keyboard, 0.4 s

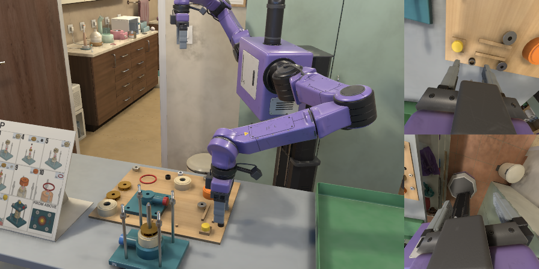R -79 277 1538, 0 100 0, -18 0 98, 94. L 69 619 848, 0 100 0, 23 0 97, 53. Base. Camera 676, 1 41 91, 100 -3 0

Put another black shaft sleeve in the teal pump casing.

L> d1 f30 w1 x24
